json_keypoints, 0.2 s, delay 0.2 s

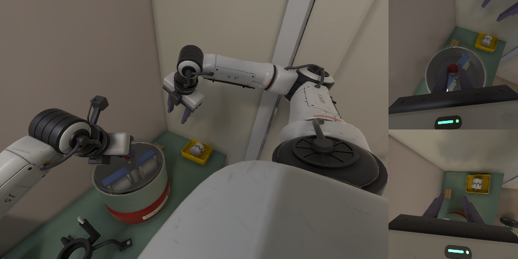R 447 -495 272, 42 -27 -87, -90 1 -44, 59. L 488 -268 234, 32 -50 -80, -84 -54 0, 28. Base. Camera 115 -74 598, 41 -68 -60, -86 -52 0
{"right": {"points": [396.8, -462.5, 375.9, 482.6, -495.5, 289.3, 412.0, -494.5, 254.6]}, "left": {"points": [449.3, -208.0, 330.2, 467.5, -281.4, 233.9, 508.1, -255.3, 233.8]}, "base": [0.0, 0.0, 0.000]}

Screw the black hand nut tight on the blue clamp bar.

{"right": {"points": [396.7, -462.6, 375.9, 482.5, -495.6, 289.3, 411.9, -494.6, 254.7]}, "left": {"points": [449.3, -207.7, 316.1, 479.3, -273.4, 219.8, 496.2, -262.5, 219.7]}}
